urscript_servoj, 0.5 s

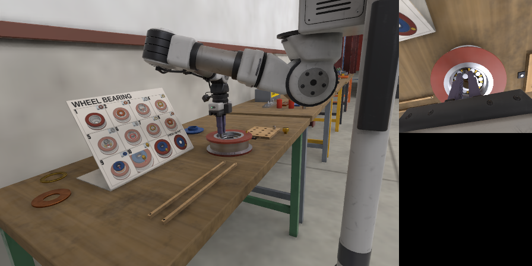R joints -26 107 98 118 78 75 -90, 604 -230 78, 0 0 -100, 0 -100 0, 13. Torso joints 624. Base. Camera 127 597 324, 56 -79 -25, -82 -56 -7
servoj([-0.4529, 1.8686, 1.7069, 2.0639, 1.3691, 1.3152, -1.5689])
rq_move(225)
set_torso([0.624])
set_base([0.000, 0.000, 0.0000])

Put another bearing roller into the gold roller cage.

servoj([-0.4460, 1.8554, 1.7301, 2.0655, 1.3908, 1.3011, -1.5767])
rq_move(232)
